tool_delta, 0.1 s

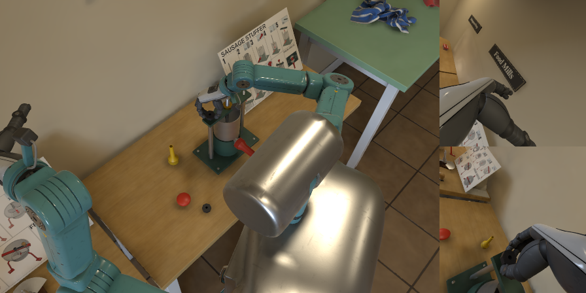R -32 1009 831, 1 100 -1, -96 2 27, 26, tips 15 25 125, 24 67 126, 6 67 125. L -374 487 386, -28 11 95, 94 -14 30, 96, tips 15 12 123, 21 -106 124, 4 -106 125. Base. Camera 2048, 0 82 57, 100 0 0

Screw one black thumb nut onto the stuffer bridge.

R500499501500500500485t501504499i499494498m500499500 L500500500
